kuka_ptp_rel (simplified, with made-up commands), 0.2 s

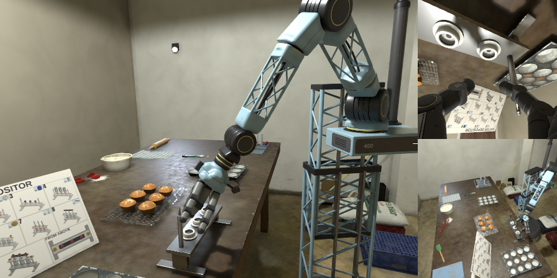R joints 51 47 -20 108 13 -8 -74, 320 -747 172, 3 -61 -79, 100 2 2, 42, tips 0 -34 176, 30 125 157, 0 31 178, -30 125 157. Torso joints 720. Base. Camera 1140 -729 566, -98 6 -20, 7 100 -3

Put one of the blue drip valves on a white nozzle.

PTP_REL {A1 1.34, A2 -3.13, A3 -0.90, A4 -0.78, A5 -1.03, A6 6.43, A7 -0.12}
GRIP(34.7)
SET_thumb({thumb_x 0.0, thumb_y 0.8, thumb_z 0.0})
SET_index({index_x 0.0, index_y -1.0, index_z 0.4})
SET_middle({middle_x 0.0, middle_y -1.1, middle_z -1.0})
